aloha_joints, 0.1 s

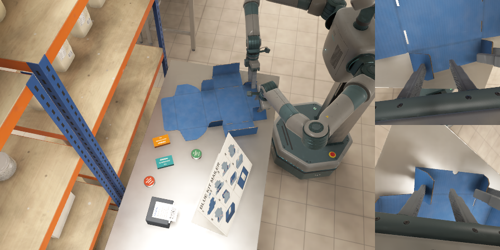R joints 95 32 -106 115 -89 58 80, 523 -40 75, -1 32 -95, -2 95 32, 60. L joints 94 43 -105 119 -90 60 -103, 519 114 74, 0 -31 -95, 3 -95 31, 61. Torso joints 688. Base. Camera 959 1125 1626, -2 -52 -86, -99 11 -5
[1.636, 0.743, -1.837, 2.082, -1.564, 1.045, -1.800, 0.47, 1.650, 0.565, -1.850, 2.015, -1.556, 1.009, 1.400, 0.47, 0.688, 0.000, 0.000, 0.000]

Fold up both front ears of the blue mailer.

[1.566, 0.728, -1.846, 2.064, -1.622, 0.945, -1.797, 0.47, 1.585, 0.547, -1.863, 1.995, -1.620, 0.917, 1.409, 0.47, 0.688, 0.000, 0.000, 0.000]
